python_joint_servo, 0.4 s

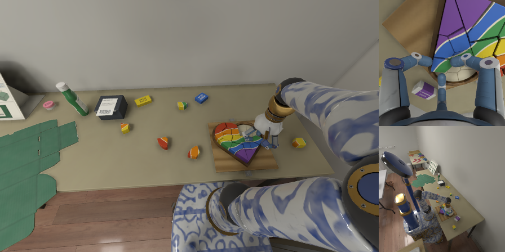R joints -16 -15 -42 131 -12 61 -50, 290 -150 35, 0 -1 -100, 86 51 -1, 38, tips 0 -29 133, 23 13 133, -22 13 133. Torso joints 242. Base. Camera 13 146 535, 59 -4 -81, -6 -100 0
arm.servo_j([-0.274, -0.257, -0.727, 2.281, -0.209, 1.057, -0.864])
arm.gripper.move(0.038)
arm.move_thumb(0.000, -0.029, 0.133)
arm.move_index(0.023, 0.013, 0.133)
arm.move_middle(-0.022, 0.013, 0.133)
torso.move(0.242)
base.move(0.000, 0.000, 0.000)

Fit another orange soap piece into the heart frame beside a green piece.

arm.servo_j([-0.272, -0.266, -0.720, 2.270, -0.212, 1.077, -0.859])
arm.gripper.move(0.044)
arm.move_thumb(0.000, -0.030, 0.133)
arm.move_index(0.026, 0.015, 0.133)
arm.move_middle(-0.026, 0.015, 0.133)
